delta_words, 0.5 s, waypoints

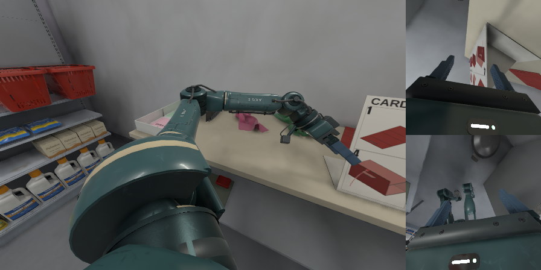R 374 201 -210, 0 100 0, 36 0 -93, 110. L 408 252 305, 66 54 -52, 42 31 85, 84. Base. Head 69 31. Camera 374, 0 52 85, 100 0 0

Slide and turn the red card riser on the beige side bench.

R right 0 L right 20 down 30 near 10 tipaway 0 E499500
